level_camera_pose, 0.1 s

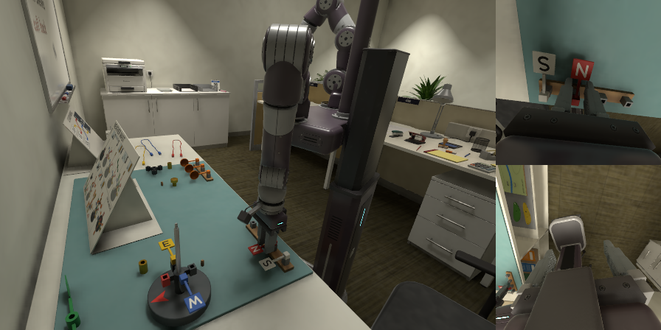R 188 235 1249, 0 100 0, 65 0 76, 94. L 81 479 560, 1 100 3, -49 -3 87, 25. Base. Camera 528, 2 39 92, 100 -6 0
R547559562500600500565500576094 L520620390501600503451497587025 B500500500

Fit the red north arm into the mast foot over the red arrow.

L520619390501600504451497587002
